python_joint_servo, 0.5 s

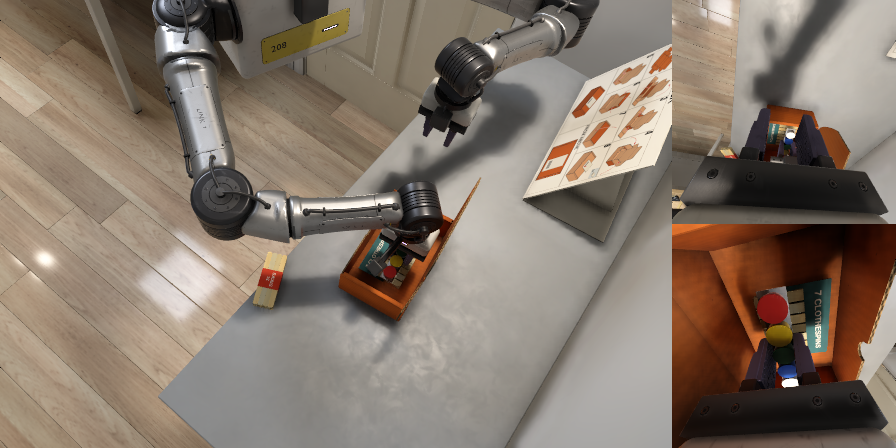R joints 81 19 -85 85 82 -91 -53, 561 -42 919, -1 0 -100, -87 -49 0, 24. L joints 91 35 -78 119 97 -101 24, 424 111 1052, 0 0 -100, 87 48 0, 34. Torso joints 289. Base. Camera 863 -436 1893, -38 28 -88, 50 86 6
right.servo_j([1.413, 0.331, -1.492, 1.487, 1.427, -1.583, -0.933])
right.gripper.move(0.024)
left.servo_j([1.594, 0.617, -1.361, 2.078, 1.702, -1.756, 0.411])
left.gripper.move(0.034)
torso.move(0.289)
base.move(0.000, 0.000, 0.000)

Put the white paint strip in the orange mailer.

right.servo_j([1.384, 0.329, -1.523, 1.476, 1.395, -1.539, -0.929])
right.gripper.move(0.036)
left.servo_j([1.599, 0.617, -1.358, 2.077, 1.708, -1.759, 0.411])
torso.move(0.286)
